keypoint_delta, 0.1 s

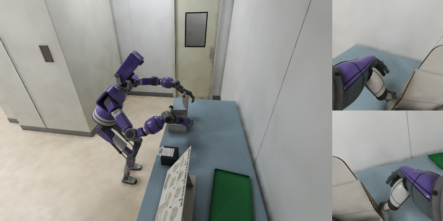R 135 835 1140, 30 64 71, 91 2 -41, 57, tips 15 11 124, 21 83 125, 4 83 125, -13 84 122. L 184 836 1459, 7 64 -76, -99 -2 -11, 58, tips 15 -11 124, 22 -84 125, 4 -83 125, -13 -83 122. Base. Camera 995, -2 54 84, 100 4 0

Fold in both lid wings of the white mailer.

R500504516492493503488493516t500501500i500500500m500500500r500499500 L491503482486494498495492489t500500500i500500500m500500500 B500500500
